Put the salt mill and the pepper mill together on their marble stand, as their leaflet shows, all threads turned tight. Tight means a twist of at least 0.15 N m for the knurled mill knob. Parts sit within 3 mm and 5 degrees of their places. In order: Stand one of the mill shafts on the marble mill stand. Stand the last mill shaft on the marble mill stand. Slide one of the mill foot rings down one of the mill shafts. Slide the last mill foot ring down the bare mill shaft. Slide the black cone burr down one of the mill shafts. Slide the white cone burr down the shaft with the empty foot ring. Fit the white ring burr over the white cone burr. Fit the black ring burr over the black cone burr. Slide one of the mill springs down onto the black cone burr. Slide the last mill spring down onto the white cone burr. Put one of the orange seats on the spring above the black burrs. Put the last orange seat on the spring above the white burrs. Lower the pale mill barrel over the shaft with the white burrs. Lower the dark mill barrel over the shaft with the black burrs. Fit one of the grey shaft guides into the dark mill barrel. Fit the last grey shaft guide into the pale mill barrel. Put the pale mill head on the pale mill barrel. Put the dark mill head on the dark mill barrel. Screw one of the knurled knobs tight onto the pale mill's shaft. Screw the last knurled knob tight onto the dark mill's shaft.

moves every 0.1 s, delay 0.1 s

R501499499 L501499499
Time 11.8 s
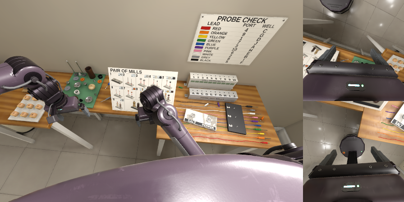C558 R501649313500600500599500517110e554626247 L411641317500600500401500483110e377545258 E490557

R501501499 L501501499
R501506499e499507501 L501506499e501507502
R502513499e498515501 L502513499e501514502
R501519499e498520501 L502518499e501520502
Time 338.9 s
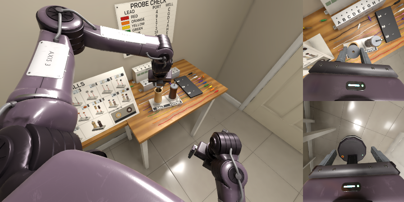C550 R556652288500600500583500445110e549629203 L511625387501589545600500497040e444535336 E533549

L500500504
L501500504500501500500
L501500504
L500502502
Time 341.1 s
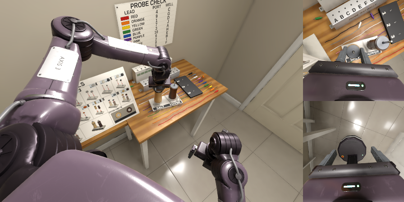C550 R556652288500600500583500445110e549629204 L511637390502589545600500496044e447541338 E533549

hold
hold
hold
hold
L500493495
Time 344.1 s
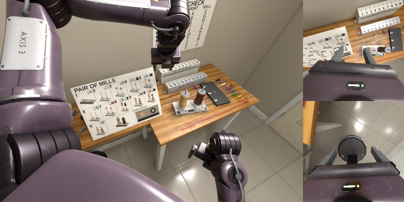C550 R555652288500600500583500445110e547629205 L513593378498589545600500505062e440515327 E533549

B480538574
B480539577
B480540578
B480540577
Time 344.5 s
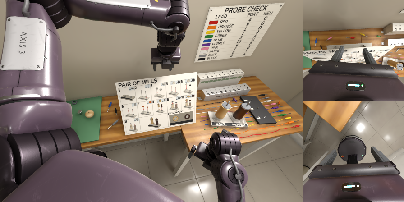C550 R555652288500600500583500445110e547629205 L514593377498589545600500505062e439515327 E533549

L501499498 B480538575
B482536571
B484534565
B485530558
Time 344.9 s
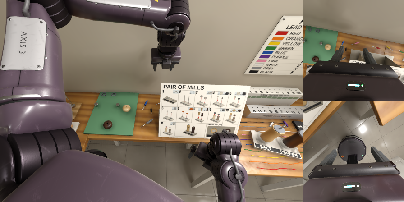C550 R556652288500600500583500445110e548629205 L514593377498589545600500505062e442515327 E533549

B487526550
B490521541
B493516531
B496511520
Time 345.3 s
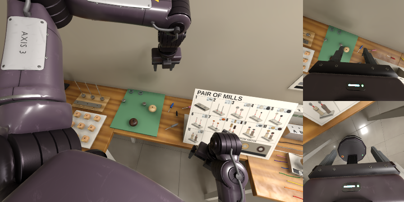C550 R556652288500600500583500445110e550629204 L515593378498589545600499505062e446515328 E533549

B498505510
hold
hold
hold
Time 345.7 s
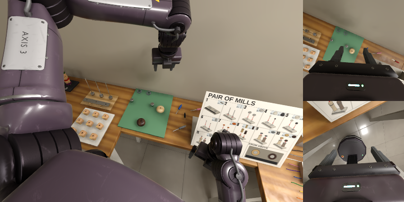C550 R556652288500600500583500445110e550629203 L514593378498589545600500505062e447515328 E533549

hold
hold
hold
hold
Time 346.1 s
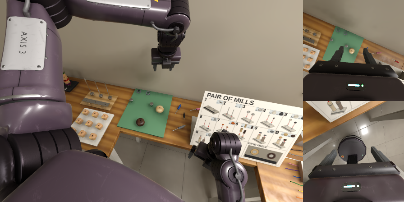C550 R556652288500600500583500445110e550629203 L514593378498589545600500505062e446516328 E533549

hold
L502506501
L504515505
L507527511
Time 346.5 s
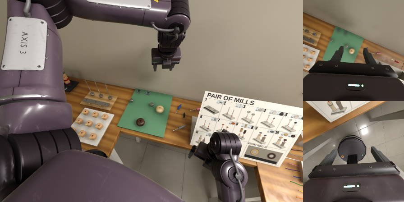C550 R556652288500600500583500445110e549629204 L514595379498589545600500505062e447517330 E533549

L509538515500499500500
L509546515
L509549512501499500500
L505551506e514532512
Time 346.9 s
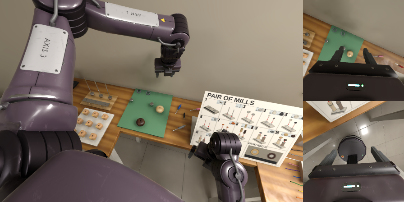C550 R556652288500600500583500445110e549629203 L518613385497589545600500506062e455526334 E533549

L501553498e505539512
L495552490500499500500e503538510
L492550484e503528506
L491545480e501523504
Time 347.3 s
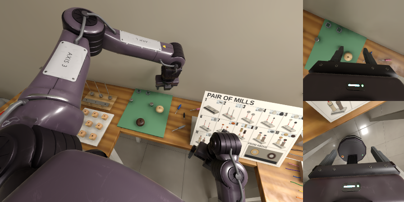C550 R555652288500600500583500445110e549629203 L518636384496589545600500507062e457541338 E533549

L491540479e495527503
L492529483501499499500e494523502
L494520487
L497512491
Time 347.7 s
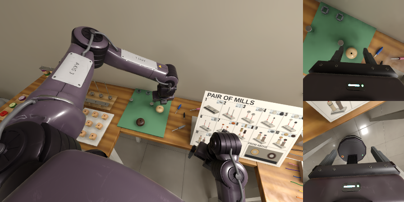C550 R555652288500600500583500445110e549629203 L514652377497589546600500508062e455550339 E533549

L498506494
L499502497
hold
hold
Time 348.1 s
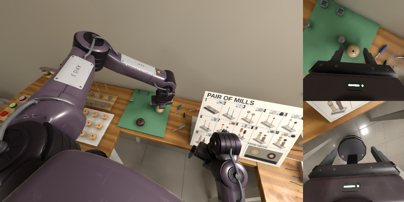C550 R556652288500600500583500445110e549629203 L513656375497589546600500508062e454551339 E533549

hold
hold
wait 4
L501504498
L501510498500500501500
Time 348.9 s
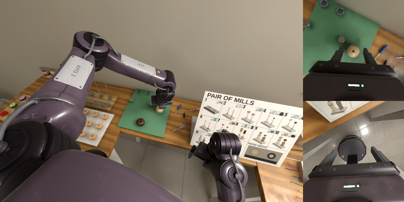C550 R556652288500600500583500445110e549629203 L513656375497589546600500508062e455551339 E533549

L501517498
L501521498
L501518498
L500513498500500500483
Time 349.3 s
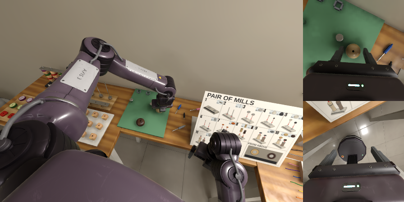C550 R555652288500600500583500445110e549629203 L514665375496589545600501508062e458556339 E533549

L500508498
L500504499
hold
hold
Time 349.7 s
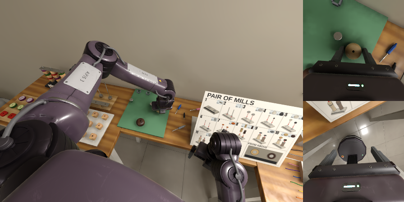C550 R555652288500600500583500445110e549629203 L514667375496589545600501508051e459557339 E533549

hold
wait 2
L501492498
L501484499
L501475502
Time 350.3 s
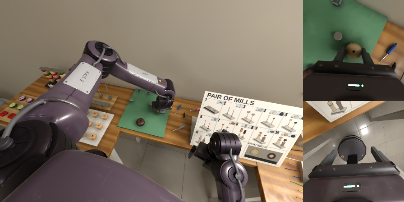C550 R555652288500600500583500445110e549629203 L514665375496589545600501508051e458556339 E533549

L502467505
L505460511500501500500e497478499
L507457517500503500500
L508455518500503500500
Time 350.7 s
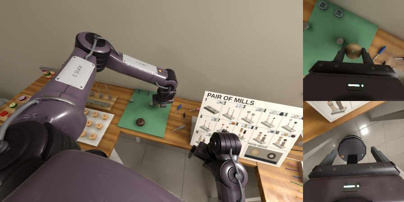C550 R556652288500600500583500445110e549629204 L515650379497589546600500507051e455547339 E533549

L506453516500502500500
L503451512500502500500
L501450508500503500500
L498450502500503500500e492478495
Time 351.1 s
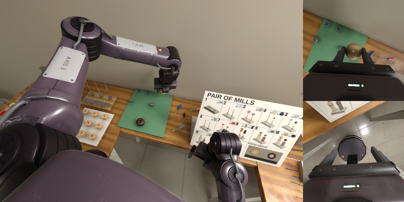C550 R555651288500600500583500445110e549629203 L517629386499589545600500503051e451538338 E533549

L496450497500503500500e490477494
L493451490500503500500
L491453486500502500500e486478491
L490459485500502500500e489473488
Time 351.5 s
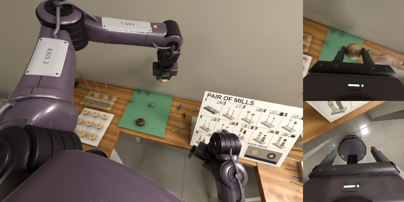C550 R555652288500600500583500445110e549629203 L515608384502589545600499498051e444528334 E533549

L491466485e491473487
L493474487500501501500e494482490
L495482491500501501500e496491494
L497489494e498494496
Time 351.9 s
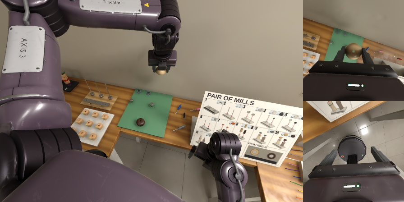C550 R556652288500600500583500445110e549629204 L511594379502589546600500496051e440520330 E533549

L498494496e500494497
L499497497e501496499
hold
hold
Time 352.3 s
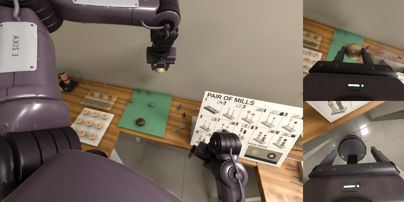C550 R556652288500600500583500445110e549629203 L510592378502589545600500495051e439518329 E533549

hold
hold
B501497494
B503491484
B506485473
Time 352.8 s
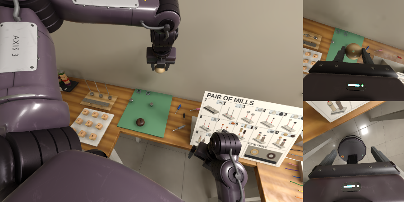C550 R556652288500600500583499445110e551629202 L511593377502589545600500495051e442518329 E533549

B508479463
B510473453
B511468444
B512464437
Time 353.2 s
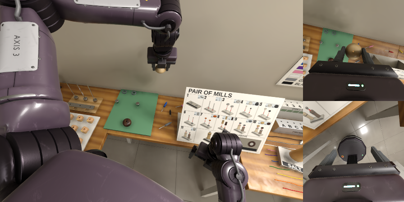C550 R556652288500600500583500445110e552629201 L511593377502589545600500495051e445518329 E533549

B513461431
B514459427
B514457425
B514456423
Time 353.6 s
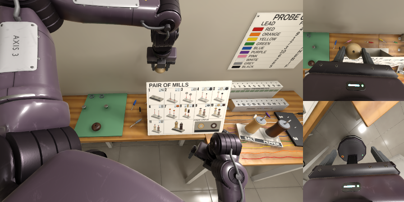C550 R556652288500600500583500445110e552629201 L511592377502589545600500495051e445518329 E533549

B514457424
B514459426
B513460430
B512463435
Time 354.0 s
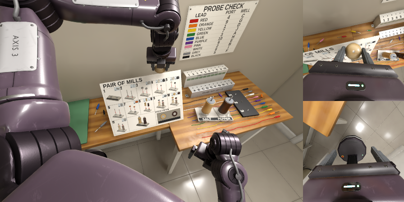C550 R555652288500600500583500445110e551629201 L510592377502589545600500495051e443518329 E533549

B512467442
B510472450
B508478459
B506483469
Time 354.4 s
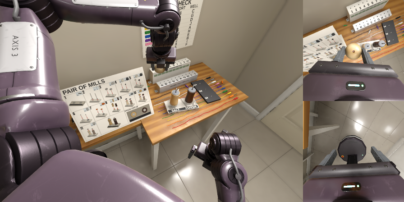C550 R555652288500600500583500445110e549629202 L510592377502589545600500495051e440518329 E533549

B504489480
B502495491
hold
hold
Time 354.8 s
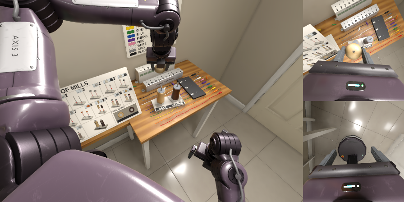C550 R555652288500600500583500445110e548629204 L510592377502589546600500496051e438518329 E533549

hold
hold
hold
hold
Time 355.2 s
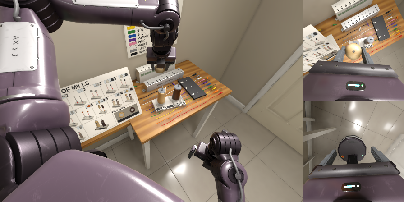C550 R556652288500600500583500445110e550629203 L511593378502589545600500495051e439518329 E533549

hold
hold
hold
L501505499
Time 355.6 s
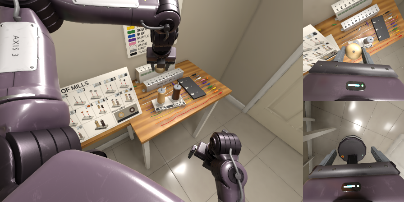C550 R556652288500600500583500445110e549629203 L510592378502589545600500495051e439518329 E533549

L503512499
L505523501
L506533502500501500500
L507540502
